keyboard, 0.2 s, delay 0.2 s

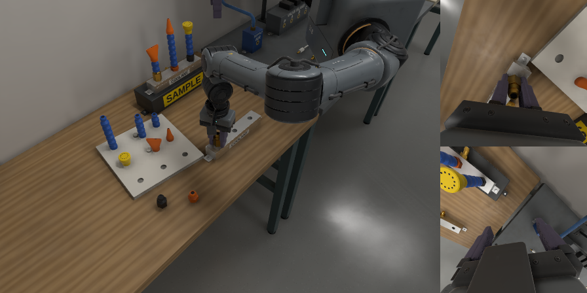R -20 547 1165, 0 100 0, -11 0 99, 94. L -14 754 705, 0 100 0, -94 0 35, 25. Base. Camera 804, -1 74 67, 100 1 0

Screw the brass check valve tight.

L> e22 x11
